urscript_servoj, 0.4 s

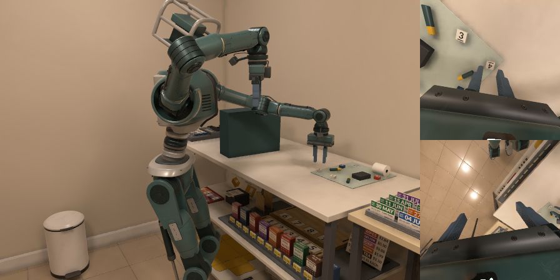R joints 147 55 -116 115 -53 98 -124, 342 -237 397, 0 0 -100, 0 100 0, 110. L joints 69 18 -69 48 67 -86 95, 611 191 64, 1 -1 -100, -93 37 -1, 30. Torso joints 470. Base. Camera 414 -1437 562, -19 95 -24, 98 19 -2
servoj([2.5651, 0.9569, -2.0239, 2.0142, -0.9226, 1.7051, -2.1699]) # right
rq_move(0) # right
servoj([1.2117, 0.3225, -1.2098, 0.8362, 1.1623, -1.5021, 1.6540]) # left
rq_move(185) # left
set_torso([0.470])
set_base([0.000, 0.000, 0.0000])

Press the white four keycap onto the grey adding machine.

servoj([1.1744, 0.2781, -1.2131, 0.7349, 1.1432, -1.4416, 1.6058]) # left
set_base([0.000, 0.000, 0.0001])
